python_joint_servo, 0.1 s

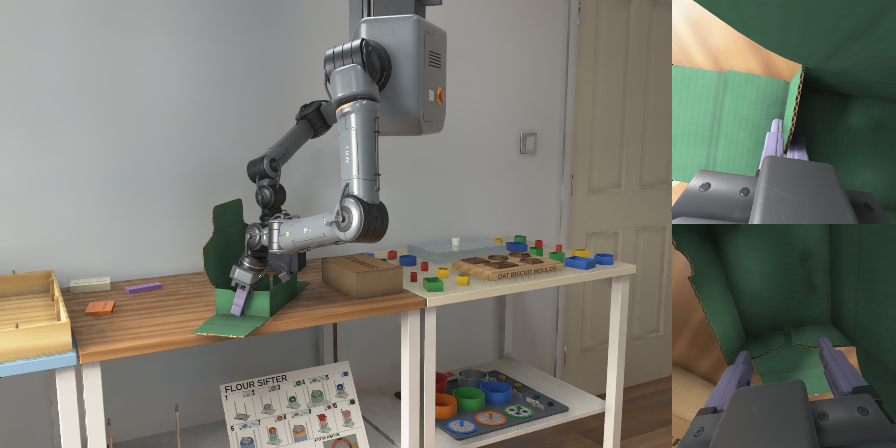R joints 71 12 -113 88 -63 -17 69, 390 -39 83, -1 0 -100, 99 11 -1, 82. L joints -13 17 -27 101 8 -65 30, 384 184 19, 35 4 -94, 10 -99 0, 7. Torso joints 637. Base. Camera -455 1664 515, 35 -92 -16, -94 -35 -2
right.servo_j([1.242, 0.217, -1.966, 1.534, -1.092, -0.296, 1.198])
right.gripper.move(0.082)
left.servo_j([-0.227, 0.300, -0.466, 1.767, 0.135, -1.134, 0.523])
left.gripper.move(0.007)
torso.move(0.637)
base.move(0.000, 0.000, 0.000)

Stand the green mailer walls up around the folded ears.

right.servo_j([1.249, 0.233, -1.985, 1.558, -1.080, -0.308, 1.204])
right.gripper.move(0.084)
left.servo_j([-0.229, 0.297, -0.472, 1.744, 0.137, -1.118, 0.525])
left.gripper.move(0.000)
torso.move(0.636)
